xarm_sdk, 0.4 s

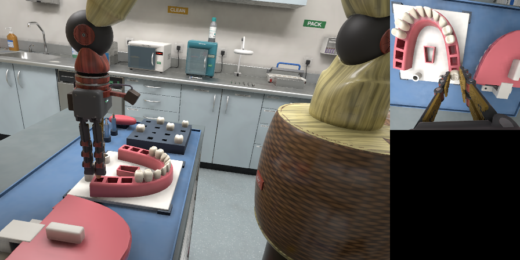R 610 69 98, 0 0 -100, -4 100 0, 23. Base. Camera 415 565 404, -4 -92 -38, -100 0 10
arm.set_servo_cartesian([609.5, 69.3, 97.9, -179.9, 0.3, -177.5])
arm.set_gripper_position(147)
base.move(0.0, 0.0, 0.0)

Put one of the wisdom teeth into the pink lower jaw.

arm.set_servo_cartesian([610.5, 68.2, 97.4, -179.9, 0.2, -177.4])
arm.set_gripper_position(3)
